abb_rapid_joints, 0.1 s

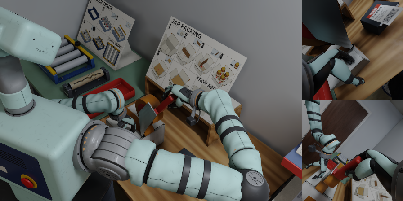R joints 15 82 -18 119 150 -46 -45, 375 -223 355, 12 52 -85, 36 77 53, 16, tips 14 26 104, 19 54 107, 4 54 106. L joints 38 6 -54 98 65 -121 86, 336 -61 138, -32 14 -94, -85 39 35, 55, tips 13 -5 105, 18 -72 105, 4 -73 105. Torso joints 396. Base. Camera -361 -507 1084, 67 31 -68, 43 -90 0
T_ROB_R: MoveAbsJ [15.0,82.3,-18.2,118.9,150.2,-46.1,-45.4], vmax, fine, tool0;
T_ROB_R: g_MoveTo 15.8;
T_ROB_R: Set_thumb [14.5,25.7,104.3];
T_ROB_R: Set_index [19.3,54.1,106.8];
T_ROB_R: Set_middle [3.7,54.2,106.3];
T_ROB_L: MoveAbsJ [38.0,5.9,-54.3,97.6,65.1,-120.7,86.5], vmax, fine, tool0;
T_ROB_L: g_MoveTo 55.0;
T_ROB_L: Set_thumb [12.9,-4.8,104.6];
T_ROB_L: Set_index [17.7,-71.9,105.5];
T_ROB_L: Set_middle [3.5,-72.9,105.4];
Set_torso [396.3];
Set_base [0.0,0.0,0.0];

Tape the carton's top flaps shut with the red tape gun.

T_ROB_R: MoveAbsJ [10.1,79.1,-13.1,116.8,149.8,-51.5,-44.7], vmax, fine, tool0;
T_ROB_R: g_MoveTo 1.3;
T_ROB_R: Set_thumb [16.0,53.2,92.8];
T_ROB_R: Set_index [16.7,31.6,97.4];
T_ROB_R: Set_middle [3.9,42.7,101.2];
T_ROB_L: MoveAbsJ [37.9,5.8,-54.4,96.9,65.1,-120.5,86.3], vmax, fine, tool0;
T_ROB_L: g_MoveTo 59.3;
T_ROB_L: Set_thumb [12.6,-4.4,104.6];
T_ROB_L: Set_index [17.5,-78.7,104.9];
T_ROB_L: Set_middle [2.8,-74.7,106.3];
Set_base [-0.1,0.0,0.0];
